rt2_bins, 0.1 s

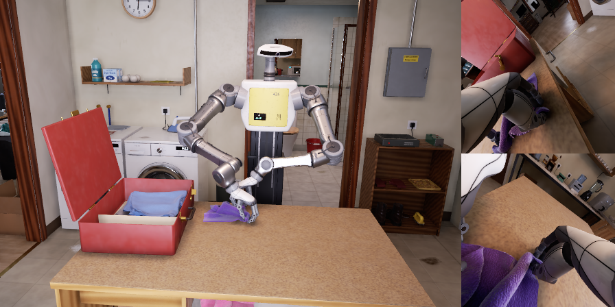R 649 -85 15, 0 1 -100, 18 98 1, 9, tips 17 41 131, 24 65 135, 6 68 135, -11 66 131. L 502 -119 17, 15 -2 -99, -13 99 -4, 21, tips 16 -34 133, 25 -70 135, 7 -73 135, -11 -70 131. Base. Camera 2147 -31 729, -96 -8 -27, -9 100 1

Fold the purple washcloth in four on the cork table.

0 128 128 129 128 128 128 189 128 127 128 128 129 128 128 128 128 128 128 128 128 128 128 128 128 128 190 128 128 128 128 128 128 128 128 128 128 128 128 128 128 128
